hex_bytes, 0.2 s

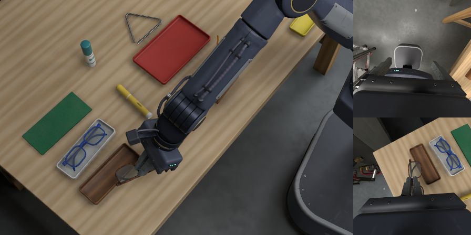R -99 1225 449, -44 87 -22, -45 0 89, 6. L 432 1068 338, 0 100 0, -88 0 47, 110. Camera 1309, -2 90 43, 100 2 0

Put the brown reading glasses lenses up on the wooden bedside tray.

8E48BC88C8C48116A0F31800800800800800800000
